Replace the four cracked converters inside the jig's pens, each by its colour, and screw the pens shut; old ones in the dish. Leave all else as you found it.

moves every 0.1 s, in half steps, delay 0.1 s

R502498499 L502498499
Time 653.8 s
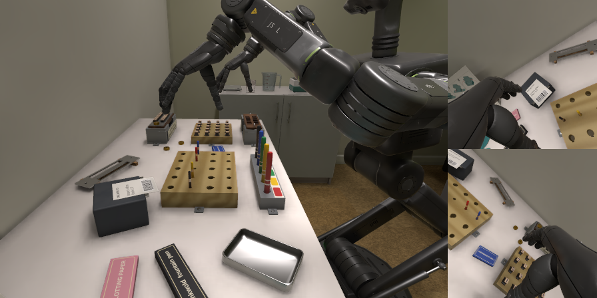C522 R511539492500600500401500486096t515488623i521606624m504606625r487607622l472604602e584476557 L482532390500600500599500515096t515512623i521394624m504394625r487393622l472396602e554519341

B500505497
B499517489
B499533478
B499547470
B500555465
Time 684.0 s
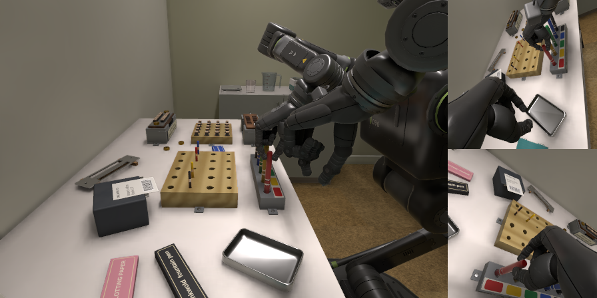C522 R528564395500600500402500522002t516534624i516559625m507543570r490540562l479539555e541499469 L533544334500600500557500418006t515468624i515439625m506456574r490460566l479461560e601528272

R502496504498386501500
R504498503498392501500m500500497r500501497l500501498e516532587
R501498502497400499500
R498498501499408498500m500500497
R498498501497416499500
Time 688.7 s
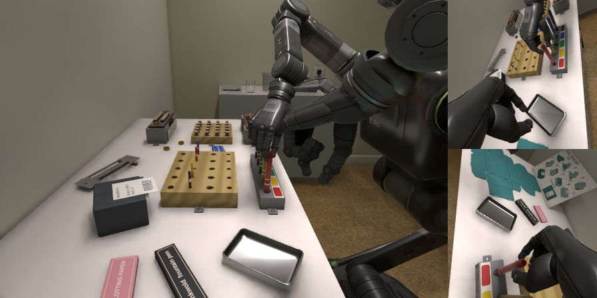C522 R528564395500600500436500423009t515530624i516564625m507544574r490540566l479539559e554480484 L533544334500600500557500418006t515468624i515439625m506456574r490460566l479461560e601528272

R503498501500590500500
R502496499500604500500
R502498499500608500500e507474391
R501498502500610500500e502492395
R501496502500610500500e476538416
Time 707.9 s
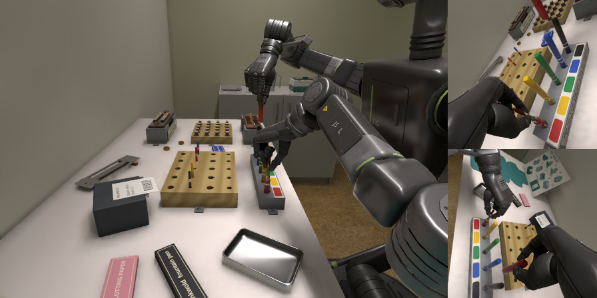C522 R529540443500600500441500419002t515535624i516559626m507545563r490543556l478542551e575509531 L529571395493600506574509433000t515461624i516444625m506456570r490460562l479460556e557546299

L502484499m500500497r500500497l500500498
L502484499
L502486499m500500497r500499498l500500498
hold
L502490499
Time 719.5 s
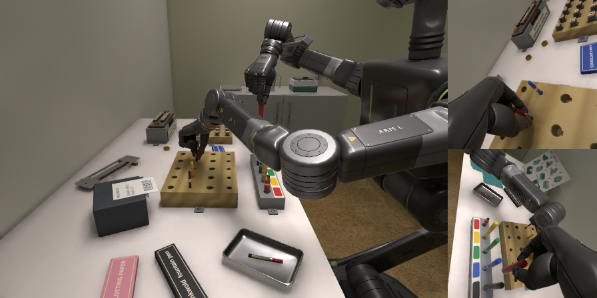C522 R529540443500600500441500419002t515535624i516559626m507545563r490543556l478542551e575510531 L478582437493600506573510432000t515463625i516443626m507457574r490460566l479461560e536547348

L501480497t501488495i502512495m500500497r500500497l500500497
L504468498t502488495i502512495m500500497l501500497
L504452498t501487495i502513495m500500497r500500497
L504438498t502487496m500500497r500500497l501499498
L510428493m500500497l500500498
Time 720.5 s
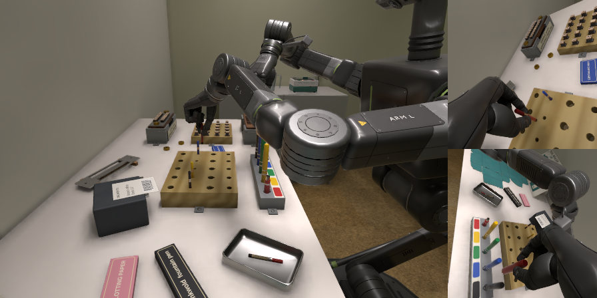C522 R529540443500600500441500419002t515535624i516559626m507545563r490543556l478542551e575510531 L485560431492600506573510433000t515462625i516445626m507457566r490460559l479460553e535537341

L582464431
L582468431
L583468432m500499499r499499499l500499499
L582468431
L582474431
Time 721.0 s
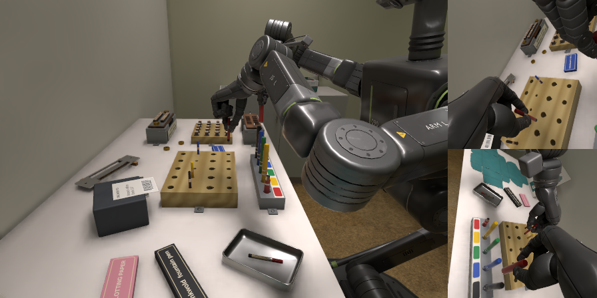C522 R529540443500600500441500419002t515535624i516559626m507545563r490543556l478542551e575510531 L505551414492599507573510433000t515462625i516445626m507456563r490459557l478459551e540536322

L582484431m500499500r500498499e536492430
Rt503510497 L577500438e538498434
L569516444
L549536459
L528548476
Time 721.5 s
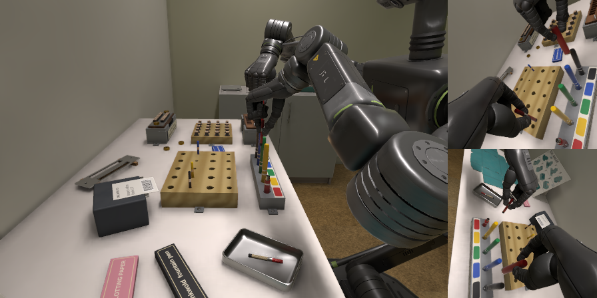C522 R529540443500600500441500419002t516535624i516559626m507545563r490543556l478542551e575510531 L525549398492599507573510433000t515462625i516445626m507455563r490457556l478458551e549535306

L513552490
L505554497
L502546499
L503532501
L502518499
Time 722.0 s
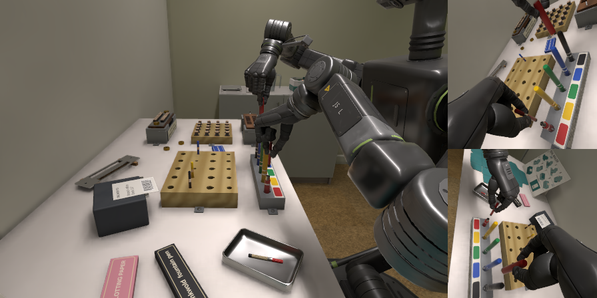C522 R529540443500600500441500419002t516535624i516559626m507545563r490543556l478542551e575510531 L529561395493600506573510432000t515462625i516445626m507455563r490457556l478458551e554543300

L502506499
hold
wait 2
L502500499
L502504499
L502508499499500498500
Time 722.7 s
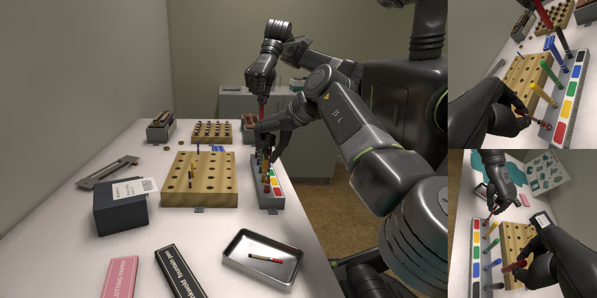C522 R529540443500600500441500419002t516535624i516559626m507545563r490543556l478542551e575510531 L529565395493600506573510432000t515462625i516445626m507455563r490457556l478458551e555544300

L502510499
L502510499
L502510499
L502508499
L502508499
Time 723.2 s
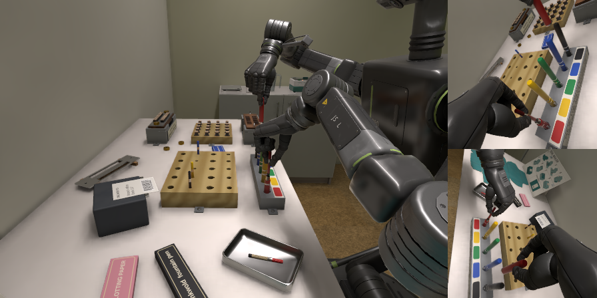C522 R529540443500600500441500419002t516535624i516559626m507545563r490543556l478542551e575510531 L529567395494600506573509432000t515462625i516445626m507455563r490457556l478458551e556546300

L502510499
L502510499
L502506499
hold
hold
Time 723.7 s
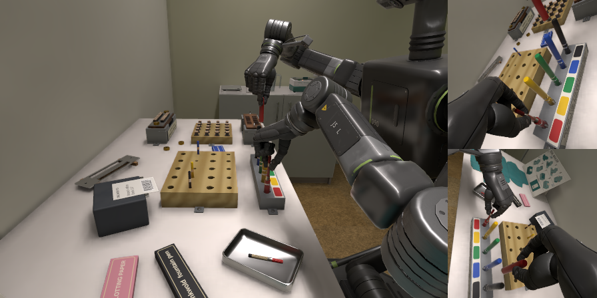C522 R529540443500600500441500419002t516535624i516559626m507545563r490543556l478542551e575510531 L529570395494600506573509432000t515462625i516445626m507455563r490457556l478458551e556547300

L502498499
hold
Lt502490497i501509497
Lt501497499i501503499
Lt500501500i500499500
Lt500501500i500499500
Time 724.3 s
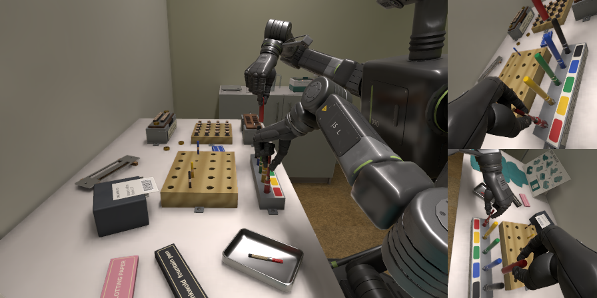C522 R529540443500600500441500419002t516535624i516559626m507545563r490543556l478542551e575510531 L529571395494600506573509432000t515462625i516444626m507455563r490457556l478458551e556547300

Rt500510497 Lt500502500i500498500
Lt500502500i500498500
Lt500505500i499495500m500501502r500501501l500501501
Lt500504500i499496500m500499504r500500503
Lm500500505r500501505l501502505
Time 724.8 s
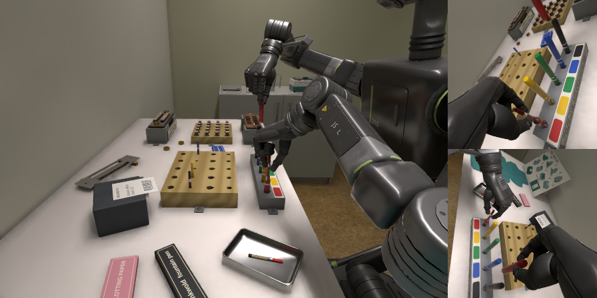C522 R529540443500600500441500419002t515535624i516559626m507545563r490543556l478542551e575510531 L529571395494600506573509432004t515466625i516440626m507455564r490457556l478459551e556547300

Lm499501503r500503505l501501503
Lm499503505r500502506l500500504
Lm500502504r500500503l500501504
L502496499m500500505r500499503
L502488499m500500502r500500502l501501503
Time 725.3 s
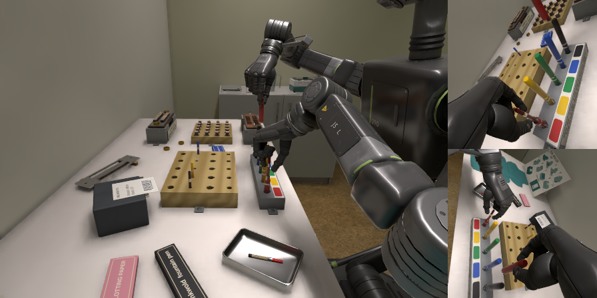C522 R529540443500600500441500419002t515535624i516559626m507545563r490543556l478542551e575510531 L529571395494600506573509432006t515468625i515438626m506457571r490459564l478461557e556547300

L502478499m500500502
L500464500m500500501
Rt502510497 L500456500501500502500t500496500i500504500
L500458500t501494500i501506500
L502470499t501494500i501507500
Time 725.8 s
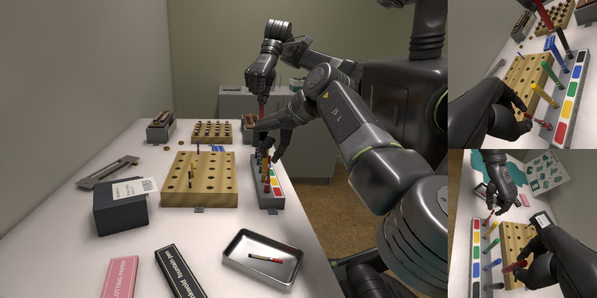C522 R529540443500600500441500419002t515535624i516559626m507545563r490543556l478542551e575510531 L528563395493600506573510432003t515467625i515440626m506457574r490459566l479461559e555544300

L502484499t500494500i501507500
Lt500494499i501506499
Lt500498499i501503499
L502502499t500494498i501507498m500500499r500500499l500500499
L502506499m500500497r500500497l500500497
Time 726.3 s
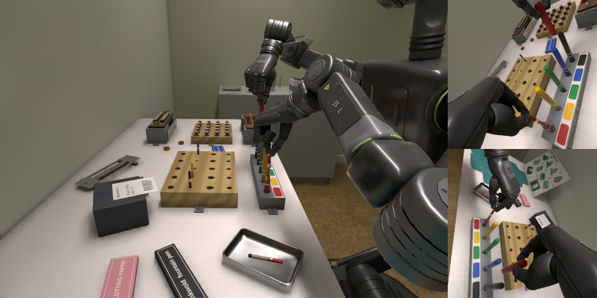C522 R529540443500600500441500419002t515535624i516559626m507545563r490543556l478542551e575510531 L528561395493600506573510432000t515460624i517447626m506457574r490459566l479461559e554542301

L502508499t500495499
L502508499i501505498m500500497r500500497
L502510499t501491497i501509497m500500497l500499498
L504514498t501487495i502513495m500500497r500500497l501499498
L504516498i502513495m500500497l501499498e505502496
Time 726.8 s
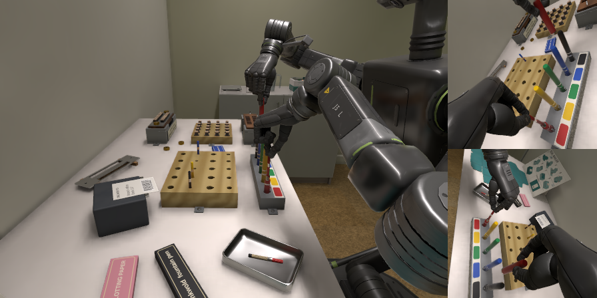C522 R529540443500600500441500419002t515535624i516559626m507545563r490543556l478542551e575510531 L528562395492599507573510432000t515459624i517448626m506457570r490459562l479461556e554543301

L502516499m500500497r500500497l501499498
L501514497t502489496m500500497r500499497l500499498
Lm500500497l500500498
Lm500499498r500499498l500499498
Lm500499498
L504508498r499499498l500499499
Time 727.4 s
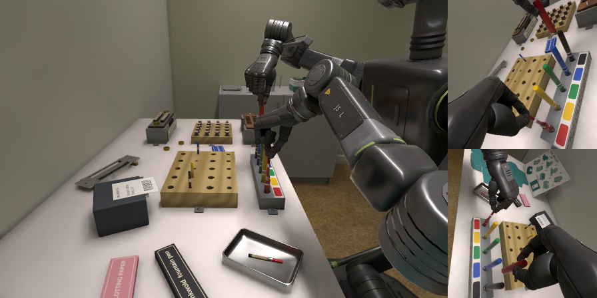C522 R529540443500600500441500419002t515535624i516559626m507545563r490543556l478542551e575510531 L528562395492599507573511433000t514458624i517449626m506456564r490458557l479459552e555543300

L504496498m500499499
L502474495r499499499
L502450486
R503496492 L504438467500504500500t502491497i502510496m500500501r500500501
R503498479e488488488 L507448439497508499500t501498499i500502499m500501505r500500503l501502502
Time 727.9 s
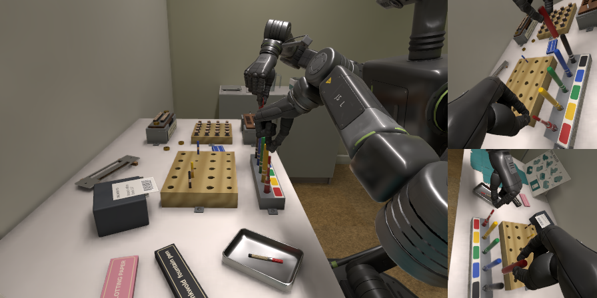C522 R529540443500600500441500419002t515535624i516559626m507545563r490543556l478542551e575510531 L528556393493600507573510432000t514458624i517449625m506455563r490457556l478458551e554540300

R502498453e470480474 L509464414496510497500t501507500i499493500m500502508r500502508l500501504
R500500425e451474457 L509476396496510497500t501509500i499490500m500500506r500501506l500502505
R499500403e435470437 L509482388496510495500i499491500m500500506r500501503
R499500394e431468424 L509484388496512495500m500501503r500500502l500500502
R499500390e433466414 L511484387496512495500m500501503r500500502l501500502
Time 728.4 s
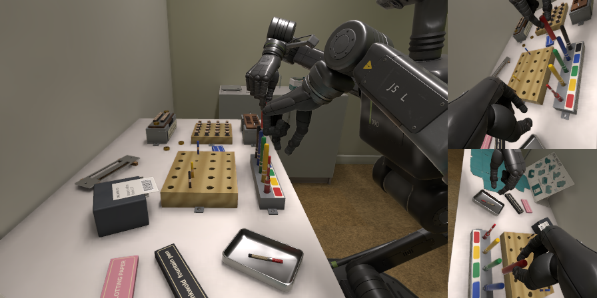C522 R529540426500600500442500419002t515535624i516559626m507545563r490543556l478542551e565504523 L530548369496600504567506426004t515467624i516440625m507456572r490459563l478461556e571535284

R499500390e439470412 L512486388496512495500m500500502
R500500396e446476408 L510484394496512497500r500500502l501500502
R500506405e455482413 L510484398496512497500l500500502
R499514428e468490431 L508488417496510497500r500501501
R500520453e480498456 L505490440496508497500
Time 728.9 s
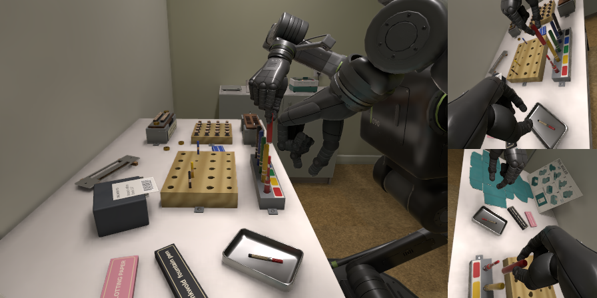C522 R528542399500600501442501419002t515535624i516559626m507545563r490543556l478542551e550497499 L533545341499600502559502419005t516468624i516438625m507457575r490459566l478461559e596530273

R501522479 L504492470
R502520495 L503496488497502499500
R503512501
R503504501
Rt503510497
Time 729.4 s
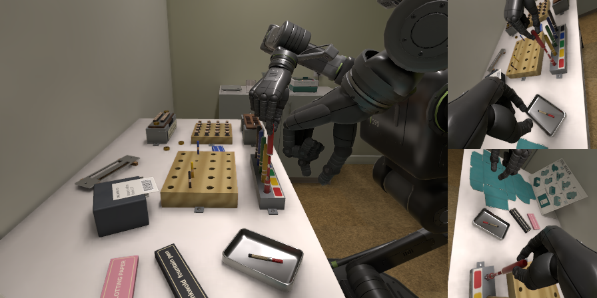C522 R528546394500600500441500419002t515535624i516559626m507545563r490543556l478542551e547498493 L533544334500600500556500417006t516468624i516438625m507457575r490460566l478461560e601528272

hold
hold
hold
hold
R502498504 L503498505
R503498505
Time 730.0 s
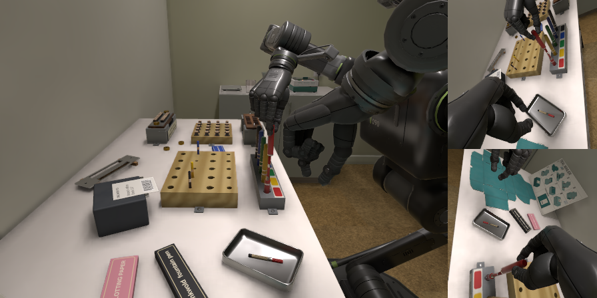C522 R528546394500600500441500419002t517535624i516559626m507545563r490543556l478542551e547498493 L533544334500600500557500418006t516468624i516438625m507457575r490460566l478461560e601528272

hold
Rt500510497 L502496504
hold
hold
hold
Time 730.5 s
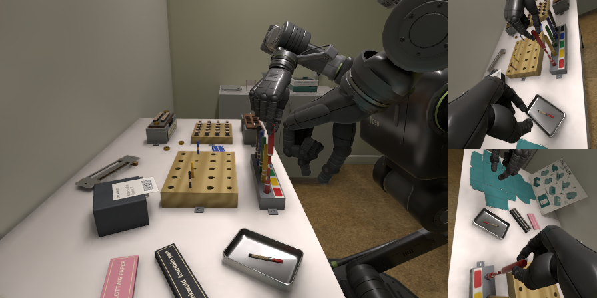C522 R528546394500600500441500419002t516535624i516559626m507545563r490543556l478542551e547498494 L533544335500600500557500418006t516468624i516438625m507457575r490460566l478461560e601528272

R504500503496500502500
R504502505495500503500
R505504506
R502506504
R503508501
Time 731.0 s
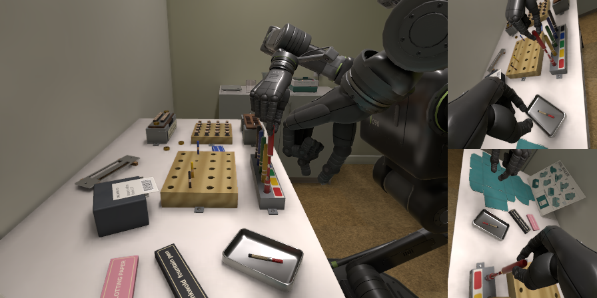C522 R528547395499600498441497419002t516535624i516559626m507545563r490543556l478542551e548499495 L533544335500600500557500418006t516468624i516438625m507457575r490460566l478461560e601528272

R503508501
hold
hold
hold
R501510502
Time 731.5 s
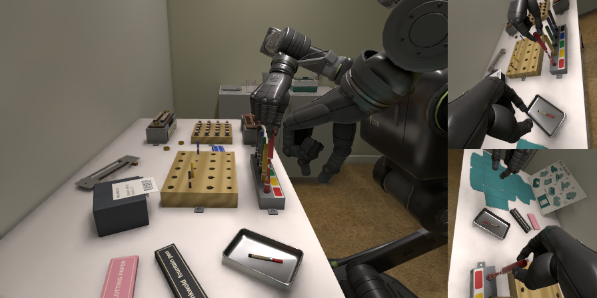C522 R528549395499600498442498419002t516535624i516559626m507545563r490543556l478542551e547500495 L533544335500600500557500418006t516468624i516438625m507457575r490460566l478461560e601528272

R501522502
R503540501
R503546501
R504544503
R502530504e496510497
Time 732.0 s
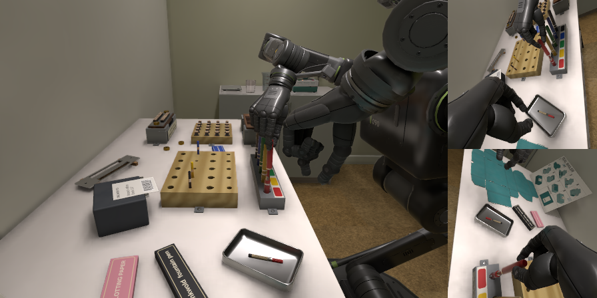C522 R528557395499600498441498419002t516535624i516559626m507545563r490543556l478542551e546504495 L533544335500600500557500418006t516468624i516438625m507457575r490460566l478461560e601528272

R501516502
hold
hold
hold
R502498504
R502500504
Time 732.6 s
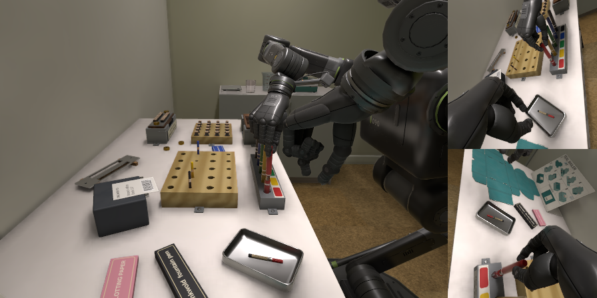C522 R528561395499600498442498419002t516535624i516559626m507545563r490543556l478542551e545505495 L533544335500600500557500418006t516468624i516438625m507457575r490460566l478461560e601528272

R502502504
R502502504
R502502504
R501504502
R501506502
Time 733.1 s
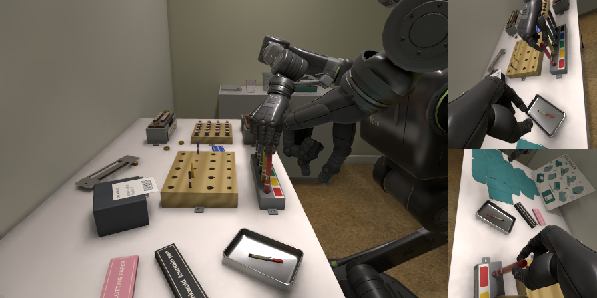C522 R528561395499600498441498419002t516535624i516559626m507545563r490543556l478542551e545506495 L533544335500600500557500418006t516468624i516438625m507457575r490460566l478461560e601528272

R503506501
R503506501
R503506501
hold
hold
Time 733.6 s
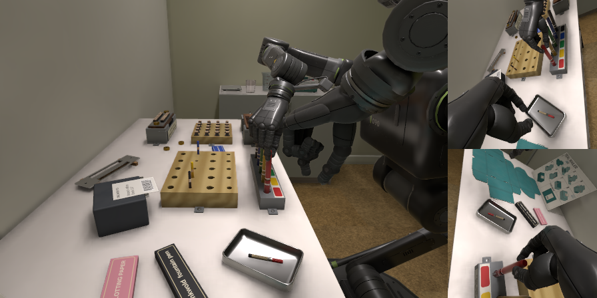C522 R528564395499600498442498419002t516535624i516559626m507545563r490543556l478542551e545507495 L533544335500600500557500418006t516468624i516438625m507457575r490460566l478461560e601528272

R501498502
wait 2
R501500502502542499500e487510477
R501500502505584496500t500509497i501491497
R501498502503608496500
R501498502502608499500
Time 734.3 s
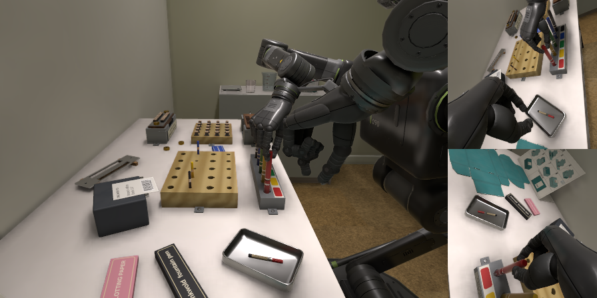C522 R528564395500600499422500438002t516535624i516559626m507545563r490543556l478542551e543508490 L533544335500600500557500418006t516468624i516438625m507457575r490460566l478461560e600528272

R501498502501608502500i501492497e487474396
R501498502501608502500t500508497e496466392
R502498504500608500500e504466395
R502498504500608500500e507476402
R502498504500608500500
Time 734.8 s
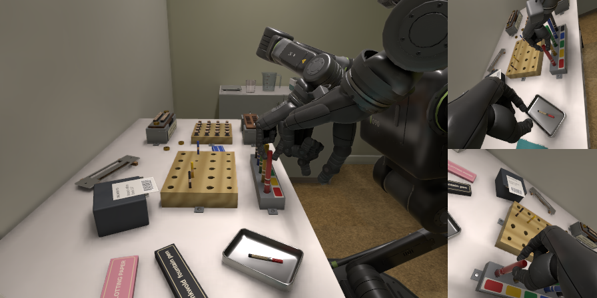C522 R528564395500600499404500528002t516534624i516558625m507545563r490543556l478542551e540500465 L533544335500600500557500418006t516468624i516438625m507457575r490460566l478461560e600528272

R501498502502608499500
R503498501502608499500e503522435
R503498501500600500500t500507498i501495498e507510448
R504498503501562502500t500502500i500498500
Rt500499500i500501500
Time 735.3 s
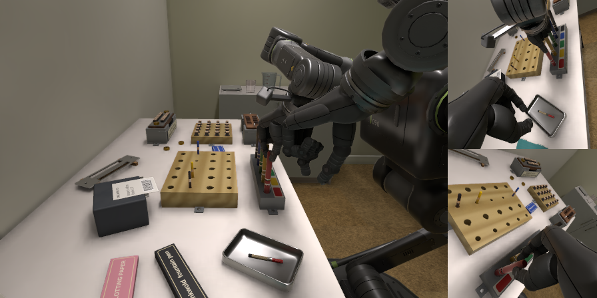C522 R528564395500600500466500594003t516534624i516559625m507545563r490543556l478542551e542502447 L533544335500600500557500418006t516468624i516438625m507457575r490460566l478461560e600528272

R502498504500500500500t501498500
R501498502498486501500t500498500i500501500
R501498502498450501500t500498500i500502500
R501498502500410500500
R504498503500388500500i500502500m500500501r500500501l500500501e498476558
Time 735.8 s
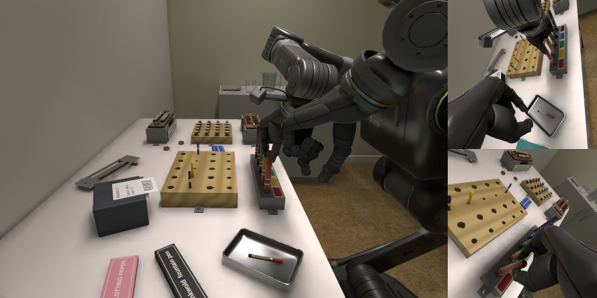C522 R528564395500600500462500593006t516532624i516561626m507545563r490543556l478542551e542501448 L533544335500600500557500418006t516468624i516438625m507457575r490460566l478461560e600528272

R504498503500384500500i499502500m500498504r500500503l501498503
R501496502500382500500t499499500m500497505r500499503l501497504e500484586
R501498502500382500500m500499505r500498507l500499504
R503498501500384500500l500499502e503508607 Le502502499
R503496501498384501500m500500502r500500504l500500502
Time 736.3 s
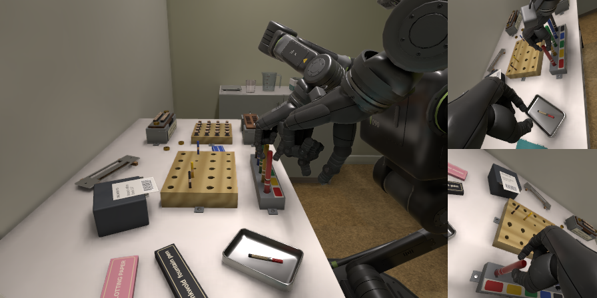C522 R528564395500600500401500517008t515530624i516563626m507543568r490541560l478540555e541498467 L533544335500600500557500418006t516468624i516438625m507457575r490460566l478461560e600529272

R504498503498382501500m499500502r500500502e512532611
R502498504500384500500m499500502r500500502l500500502e517526594
R501498502500398500500m500500502e516520568
R500498500497408499500m500500502l501500502
R500498500497416499500m500500502
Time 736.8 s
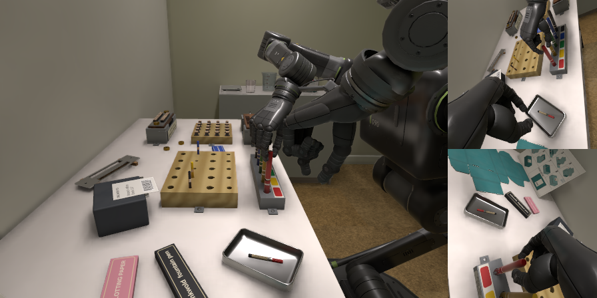C522 R528564395499600501433500426008t515530624i515564626m506543571r490540565l478540558e545503492 L533544335500600500557500417006t516468624i516438625m507457575r490460566l478461560e600528272

R499498503499418498500m500500502
R499498503500418500500m500500502l500499501e491536500
R501498502500416500500m500501502
R503498501498410501500
R503498501500404500500
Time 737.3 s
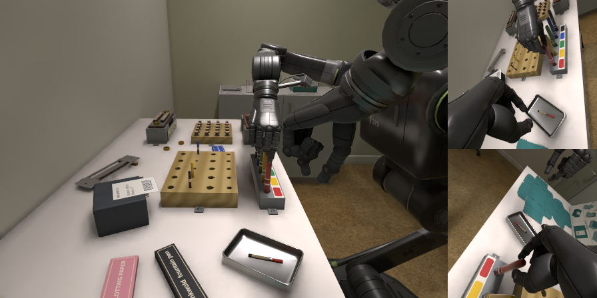C522 R528564395500600500491500400008t515530624i515563626m506543573r490540566l479539559e543513495 L533544335500600500557500418006t516468624i516438625m507457575r490460566l478461560e601528272

R501498502500394500500e472544427
R501498502500386500500
R503498501498382501500e478516396
R503500501499382503500
R503498501501382502500e493490386
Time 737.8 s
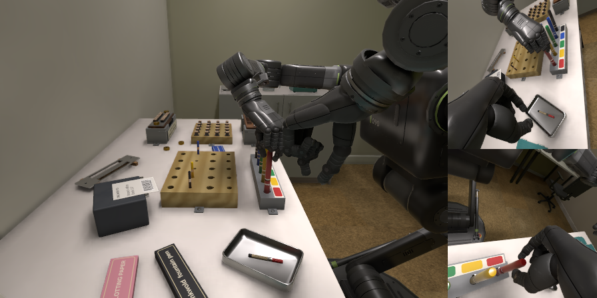C522 R528564395501600500580499440009t515530624i515563626m506544574r490540566l478539560e537524477 L533544335500600500557500418006t516468624i516438625m507457575r490460566l478461560e601528272

R503500501503388501500t500501500i500497500e502466395
R502498504501426502500t500504500i500495500e504460432
Ri500495500
R500498504501498502500t500504500i501494500
R502498504501510502500t500501500i500499499
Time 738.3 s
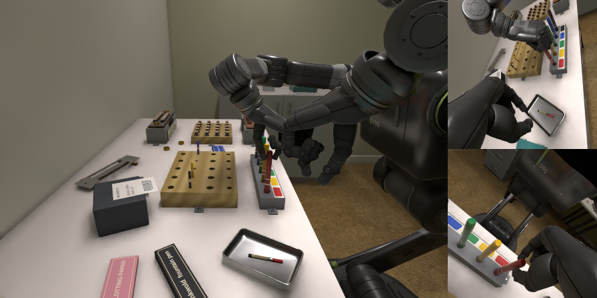C522 R528564395501600499600499510004t515533624i515560626m506544574r490540566l478539560e537519458 L533544335500600500557500418006t516468624i516438625m507457575r490460566l478461560e600528272

R501498502501546502500t501503499i501494498m500500499l501500499
R501498502500586500500t501507498i501491497m500500497r500500497l501501498e500500575
R500498504500612500500t501508497l501501497
R502498504500618500500t501508498i502491497m500500497r500500497e513484609
R502498504500618500500m500500497r500500497l501500498
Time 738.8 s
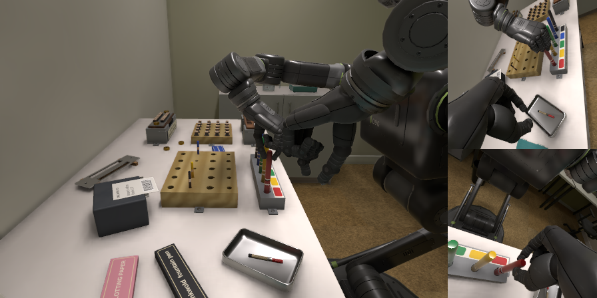C522 R528564395500600500592500460003t515534624i516559626m506544572r490541564l479539558e537519470 L533544335500600500557500418006t516468624i516438625m507457575r490460566l478461560e601528272

R501498502498620501500m500500497r500500497l500500498e527466600
R501498502498612501500i501491497m500500497l500500498e531452580
R504498503497604499500m500500497r500500497l500500498e537420556
R504496503497592499500
R504498503498582501500m500500497r500501497l500501498e539396504
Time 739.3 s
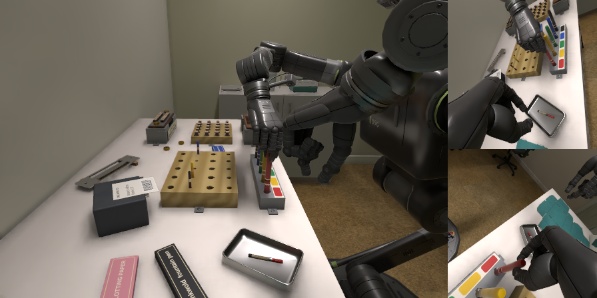C522 R528564395500600501517501402002t515534624i516558625m506544568r490540560l479540554e543508492 L533544335500600500557500418006t516468624i516438625m507457575r490460566l478461560e601528272

R504498503498572501500
R504498503498568501500m500500497r500501498l500501498e547384458
R504498503498564501500
R504498503500560500500e536424444
R504500503502560499500m500501499r499501499l500501499e510472464
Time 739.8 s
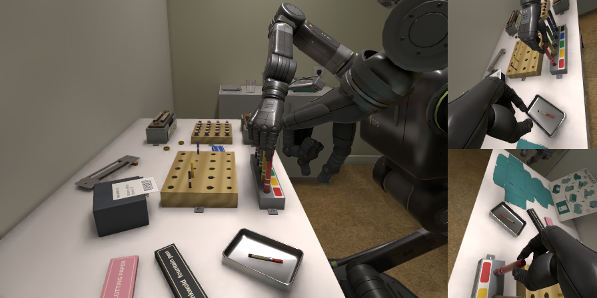C522 R528564395500600500455500411003t515534624i516558625m507544564r490541557l478541552e554480486 L533544335500600500557500418006t516468624i516438625m507457575r490460566l478461560e601528272

R501500502500566500500e487510482
R501498502500586500500e473526471
R503498501500606500500
R502498499500616500500
R502498499501618502500
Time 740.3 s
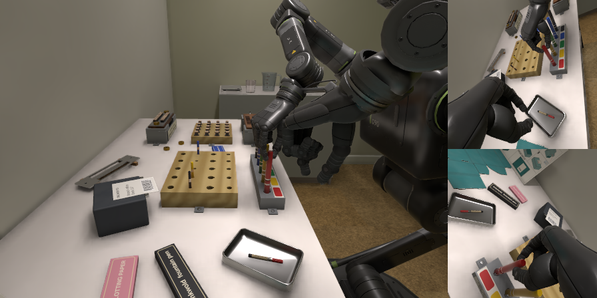C522 R528564395501600500408501460003t515534624i516558625m507545563r490542556l478542551e553479476 L533544335500600500557500418006t516468624i516438625m507457575r490460566l478461560e600528272

R503498501500618500500e491512396
R503498501500620500500e466556417
R503498501500618500500e444600438
R503500501501618497500e443620449
R504500503501618497500e459612451
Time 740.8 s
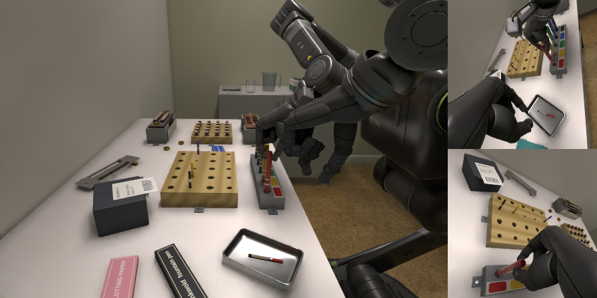C522 R528564395499600499419500559003t514534624i516558625m507545563r489542556l478542551e547487454 L533544335500600500557500418006t516468624i516438625m507457575r490460566l478461560e600528272

R504498503501608497500
R505498502502568499500t503508498i501492498r500501500
hold
R504498503
hold
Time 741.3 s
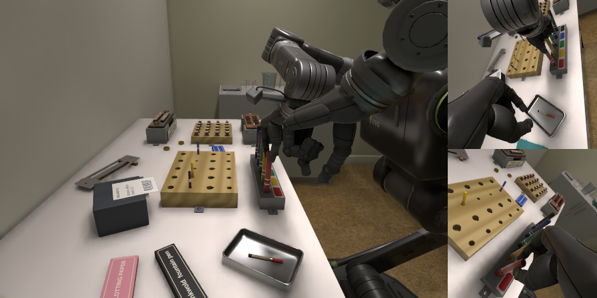C522 R528564395499600500477499597003t515534624i516559626m507545563r490543556l478542551e542503446 L533544335500600500557500418006t516468624i516438625m507457575r490460566l478461560e600528272

hold
Rt501504499i501496499
R501498502499498498500t500499500i500501500
R501498502499496498500
R501498502500494500500t500498500i500502500
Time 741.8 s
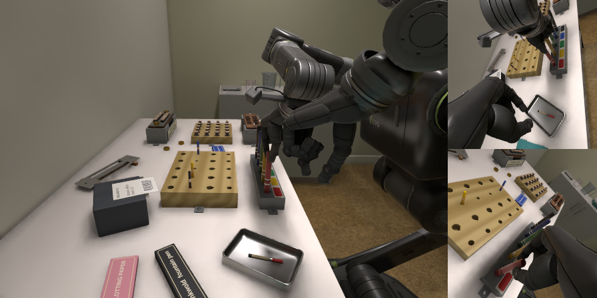C522 R528564395500600500476500597004t515533624i516559626m507545563r490543556l478542551e542503446 L533544335500600500557500418006t516468624i516438625m507457575r490460566l478461560e600528272

R503498501500466500500t500498500
R503498501498426501500t500497500i499503500e502476532
R504498503498396501500t500498500i499503500m500500501
R504498505500386500500m500500502r500499502l500499501
R502498504500382500500m500498504r500497503l500498504e499484582
